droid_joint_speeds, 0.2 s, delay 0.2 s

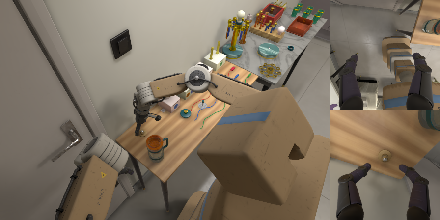R joints 103 0 -128 53 -56 23 45, 555 -148 65, 17 5 -98, -26 97 0, 67, tips 0 -42 146, 0 42 147. L joints 143 19 -117 104 -71 44 -99, 366 184 277, 0 0 -100, 0 -100 0, 126, tips 0 75 146, 0 -74 147. Torso joints 429. Base. Camera 80 269 985, 37 -49 -79, -83 -56 -5

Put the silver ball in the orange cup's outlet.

[-0.18, -0.06, -0.06, -0.17, 0.10, -0.03, -0.04, 0.67, 0.000, 0.037, 0.000, 0.000, -0.036, 0.000, 0.00, 0.00, 0.00, 0.00, 0.00, 0.00, 0.00, 0.00, 0.000, 0.000, 0.000, 0.000, 0.000, 0.000, 0.000, 0.000, 0.000, 0.00]
